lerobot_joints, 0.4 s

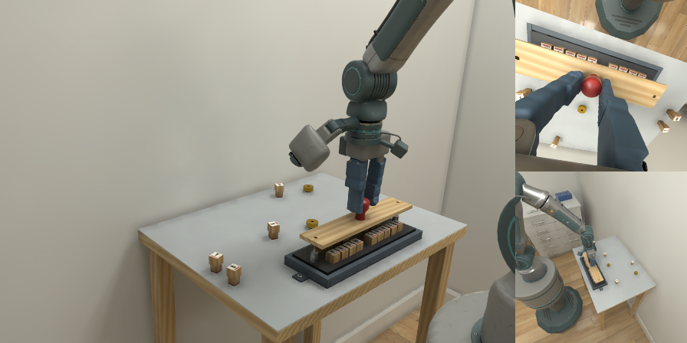R joints 22 14 126 0 40 -16, 410 -157 107, 0 0 -100, 12 99 0, 30. Torso joints 109. Camera -35 643 494, 63 -70 -34, -74 -67 2
{"j1.pos": 22.5, "j2.pos": 14.3, "j3.pos": 125.9, "j4.pos": 0.1, "j5.pos": 39.6, "j6.pos": -15.7, "grip.pos": 33, "t1.pos": 109.4}

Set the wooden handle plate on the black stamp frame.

{"j1.pos": 22.4, "j2.pos": 15.4, "j3.pos": 126.4, "j4.pos": 0.1, "j5.pos": 38.1, "j6.pos": -15.6, "grip.pos": 22, "t1.pos": 109.4}
